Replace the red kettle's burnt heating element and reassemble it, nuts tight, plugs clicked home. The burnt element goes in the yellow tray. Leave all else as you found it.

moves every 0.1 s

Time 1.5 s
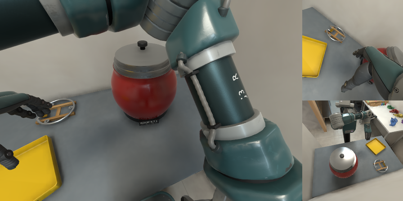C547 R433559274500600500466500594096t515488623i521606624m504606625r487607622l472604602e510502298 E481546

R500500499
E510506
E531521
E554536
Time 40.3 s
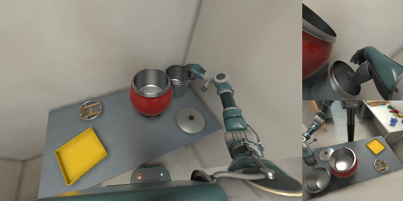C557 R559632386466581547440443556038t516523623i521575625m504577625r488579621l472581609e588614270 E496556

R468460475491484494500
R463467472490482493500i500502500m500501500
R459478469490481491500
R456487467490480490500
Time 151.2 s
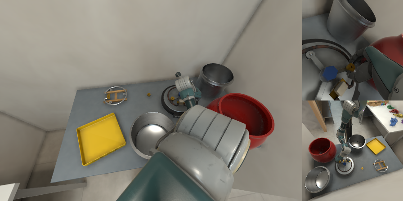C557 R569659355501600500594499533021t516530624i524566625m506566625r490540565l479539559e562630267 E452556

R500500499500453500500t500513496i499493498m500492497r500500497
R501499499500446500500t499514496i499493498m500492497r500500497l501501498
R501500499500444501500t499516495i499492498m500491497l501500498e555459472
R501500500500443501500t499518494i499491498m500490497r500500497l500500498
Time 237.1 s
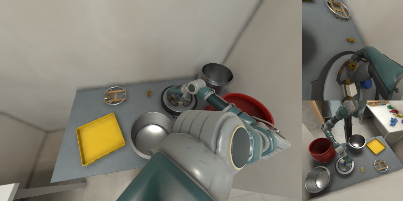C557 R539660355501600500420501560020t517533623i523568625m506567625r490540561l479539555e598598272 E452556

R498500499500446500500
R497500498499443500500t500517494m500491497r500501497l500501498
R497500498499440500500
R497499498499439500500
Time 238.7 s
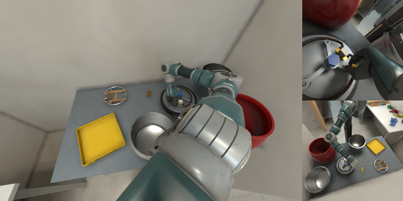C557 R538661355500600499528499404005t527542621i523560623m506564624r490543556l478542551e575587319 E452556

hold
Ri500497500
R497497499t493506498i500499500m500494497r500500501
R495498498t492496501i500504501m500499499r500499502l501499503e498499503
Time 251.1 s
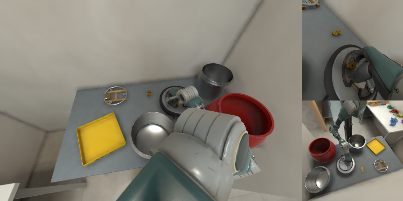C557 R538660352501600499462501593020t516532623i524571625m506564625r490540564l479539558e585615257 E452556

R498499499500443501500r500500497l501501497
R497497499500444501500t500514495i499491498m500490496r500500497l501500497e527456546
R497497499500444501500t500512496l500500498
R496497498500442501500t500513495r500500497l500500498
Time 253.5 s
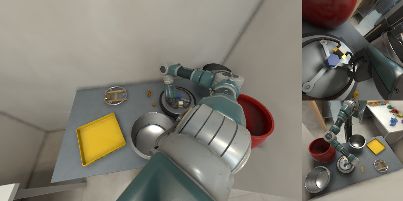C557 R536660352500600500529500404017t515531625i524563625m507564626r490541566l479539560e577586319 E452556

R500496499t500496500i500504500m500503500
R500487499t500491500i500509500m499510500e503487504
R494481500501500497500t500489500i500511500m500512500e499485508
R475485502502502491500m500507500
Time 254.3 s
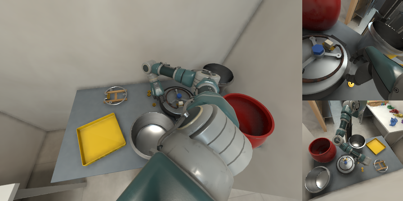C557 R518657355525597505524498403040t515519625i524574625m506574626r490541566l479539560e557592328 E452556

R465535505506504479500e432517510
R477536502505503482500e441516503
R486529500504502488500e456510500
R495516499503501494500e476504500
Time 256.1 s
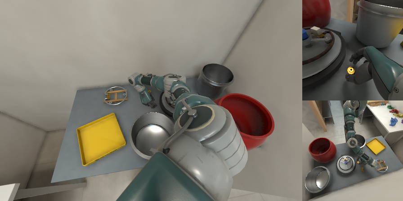C557 R507676357550586510519500402038t515520625i524573625m506574626r490541566l479539560e530599330 E452556

R499513499
R500512499
R499507498
R500502498
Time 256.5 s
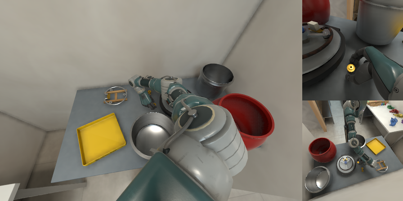C557 R507680357550586510519500402038t515520625i524573625m507573625r490541566l479539560e526601329 E452556

hold
Rt500506500i500495500m500494500
Rt500512500i500489500m500489500
Rt500502500i500499500m500499500
Rt500509498i500496499m499496499r500500499l500500499
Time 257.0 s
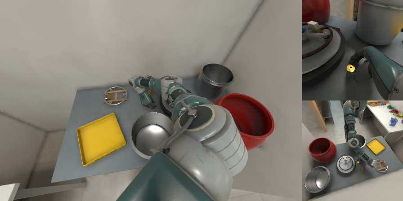C557 R507680357550586510519500402024t515528625i524566625m507567625r490541566l479539560e526601329 E452556

Rt501514495i499495498m499494497r500500497l501500497
Rt502519495i499490498m499490497
Rt501512497i499494499r500500497l501501497
Rt499506498i500499500m500493498r500500497l501500497
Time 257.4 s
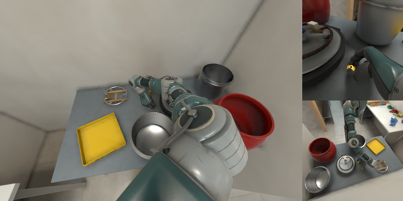C557 R507680357550586510519500402012t517537622i523560624m506566625r490541563l479539557e526601329 E452556

Rt499507498i500499500m500493498l500500498
Rt499508498i500498500m500492498r500500497l500500498
Rt499509497i500497499l500501498
Rt499511496i500496499m500490497r500501498
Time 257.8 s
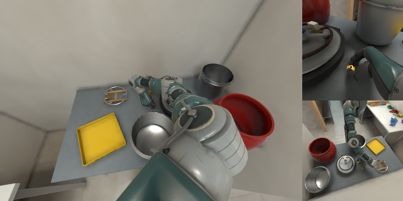C557 R507680357550586510519500402011t518537623i523560624m506566625r490540559l479540554e526601329 E452556

Rt499512496i499495499m500489496r500501498l500501498
R500499499t499514495m500488496
R500496499
R500492499r500501499l500501499
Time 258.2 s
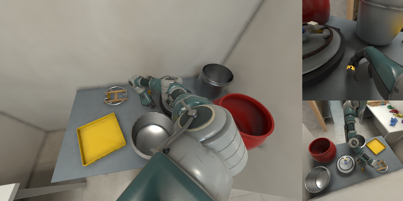C557 R507680357550586510519500402011t517536623i523559624m506565626r490541557l479541552e526601329 E452556

R501490499t499509497i500499499m500491497
R501492498
Rr499501499
Rt498507498m499492497
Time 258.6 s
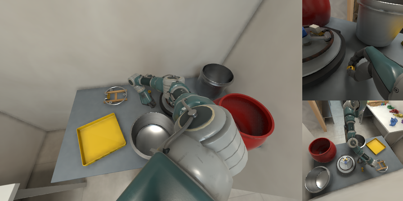C557 R507677357550586510519500402011t517536623i523558623m507565626r490542556l478542551e528600329 E452556

Rt498505499i500501501m499493498
hold
Rt500502499i500499500m500498499
Rt499491502i501502501m500503501r500497510l501497509
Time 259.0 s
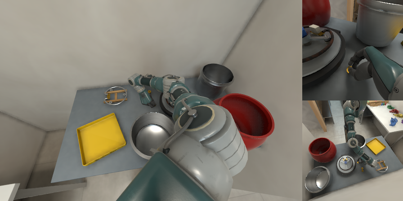C557 R507677357550586510519500402002t516542622i523559624m506558624r490543556l478542551e528600329 E452556

R500496499t499485503i501508501m500509502
R500491499t500481503i501514501m500514502
R500488499t500487501
R500487498i500506500e505493505
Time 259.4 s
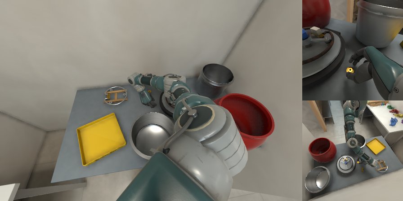C557 R507674357550586510519500402032t515524625i524571625m506571625r490540566l479539560e530599330 E452556

R501490498e503493505
R500494499
hold
hold
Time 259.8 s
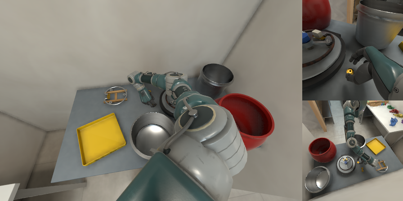C557 R507672357550586510519500402036t515521624i524572625m506572626r490540566l479539560e531597331 E452556

hold
R501499498t500499500i499502500m500499499
Rt500492501i498510502m500491495
Rt500480502i496522502m499476477
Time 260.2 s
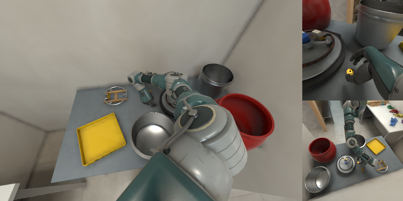C557 R507672357550586510519500402041t515516625i523580627m506566622r490540566l479539560e531597331 E452556

Rt500472500i493527499m500475462
Rt500476497i494521496m500484460
Ri496511497m501494476
Rm501499489
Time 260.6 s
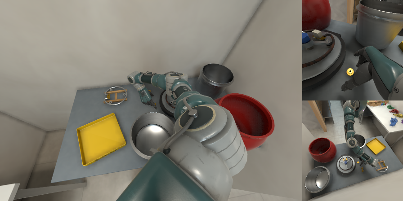C557 R507672357550586510519500402070t515489623i516605624m506543578r490540566l479539560e531597331 E452556

Rm500500495
hold
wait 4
Rt500503501i499499500
Rt500510501i499494501
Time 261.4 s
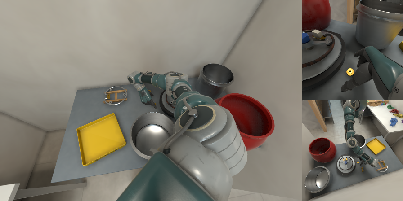C557 R507672357550586510519500402070t515489623i515603625m506544574r490540566l479539560e531597331 E452556

Rt500515501i499489501
Rt500512500i500491500
Rt500510500
Rt500512500i500493499
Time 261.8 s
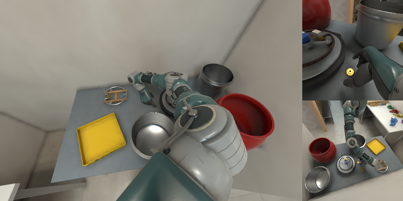C557 R507672357550586510519500402047t515505624i515590626m506544574r490540566l479539560e531597331 E452556

Rt500513500i500491499
Rt500511500i500490500
Rt500502500i500490500
Rt500501500i500495500
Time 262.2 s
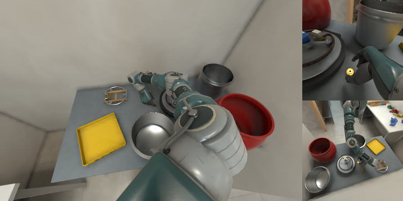C557 R507672357550586510519500402029t515517625i515579626m506544574r490540566l479539560e531597331 E452556

Rt500502500i500496500
Rt500499500i500499500
Rt501505499i501493499m500500499r500501499l500500499
Rt500502500i500498500m501500500r500501500l500501500
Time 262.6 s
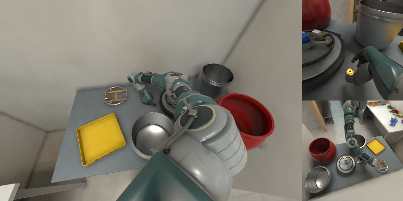C557 R507672357550586510519500402024t515519624i516573625m506543574r490540565l479539559e531597331 E452556

Rt501508499i501493499m500500499r500500499l500500499
Rt500499500i499502500m500500501r500500501l501500500
Rt500498500
hold
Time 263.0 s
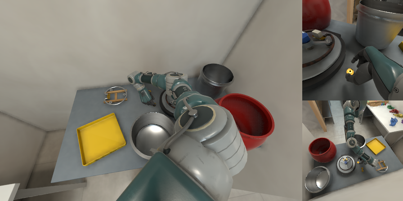C557 R507672357550586510519500402023t515521624i515573625m506543574r490540566l479539559e531597331 E452556

hold
R500500499
R500506499
R499513499499500500500
R500517499
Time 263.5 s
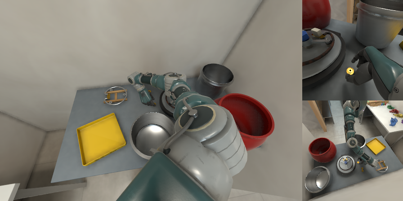C557 R507675357550586509519500402025t515519624i515574625m506543574r490540566l479539559e529598331 E452556

R500517499499500499500
R500515499
R500512498
R500506499
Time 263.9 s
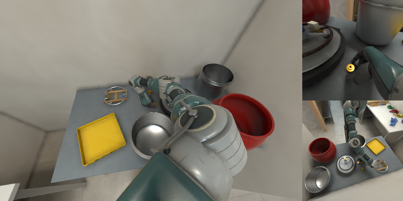C557 R506681357551586508519498402025t515519624i515574625m506543574r490540566l479539559e523601329 E452556

hold
hold
R501501498t499502500i500498500
Rt499508500i500493500
Rt498502500i500497500
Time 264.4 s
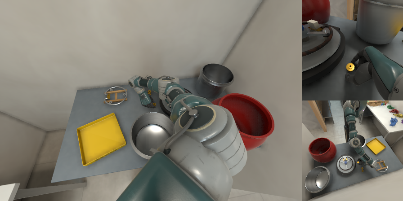C557 R506681358551586509519499402022t517521624i515572625m506543574r490540566l479539559e523601329 E452556

Rt499506499i501496499m500500499r500500499l500500499
Rt499512498i501490498m500500497r500500497l500500498
Rt500518496i502484496l500500497
Rm500500497r500500497
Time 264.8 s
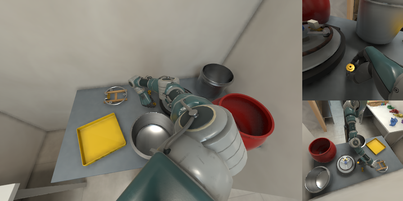C557 R507682357551586509519499402012t517528624i516566624m506543572r490540564l479539558e523601329 E452556

Rt499514497i501487497m500500497r500500497l501501497
Rm500500497r500500497
Rt499514496m500500497r500500497l501501498
Rt499516496i502485496m500500497r500501497l500500498
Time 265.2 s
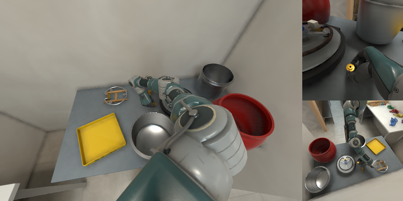C557 R507681357551585509519499402011t517528624i515565625m506543568r490540560l479540554e523601329 E452556

Rm500500497l500500498
hold
R501500498m500500497r500501498l500501498
R500495498
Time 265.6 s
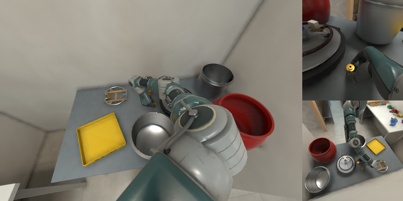C557 R507681358551585509519499402011t517529624i515565625m506543564r490541557l479541552e523601329 E452556

R500488498
R500483498t501513496i502487496m500502499r500501499l500501499
R499482497500501502500t501507498i501492498
R494486494500503506500i501493498
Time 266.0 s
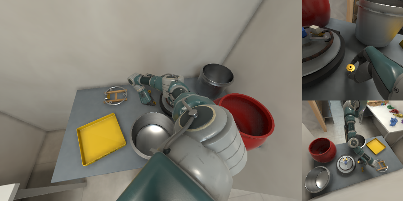C557 R506675357549587508518499402012t515528624i515565625m506545563r490542556l478542551e527599330 E452556

R488489492500505511500t502509498i502491498
R483492489500507516500t502511497i502490497
R479493487500509520500t502513497i502488497
R477493486499510522500t502514496i502486496
